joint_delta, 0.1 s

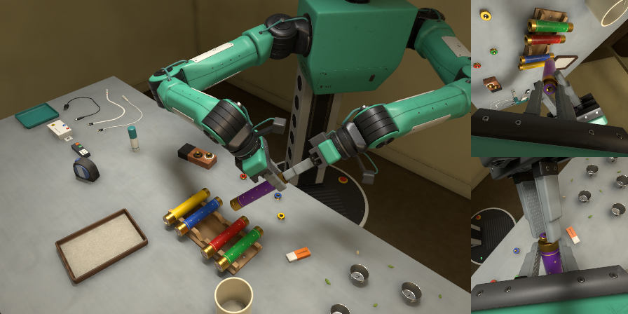R joints 67 65 -52 92 -67 87 -58, 598 -365 205, 6 60 -80, 100 -9 1, 29. L joints 90 -9 -86 60 -64 48 -79, 599 -340 224, -7 -78 -62, 69 -49 53, 20. Torso joints 570. Camera 1181 -557 793, -75 11 -65, 14 99 1

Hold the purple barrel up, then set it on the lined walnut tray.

R500500500501501500500471 L482498529499461517251494
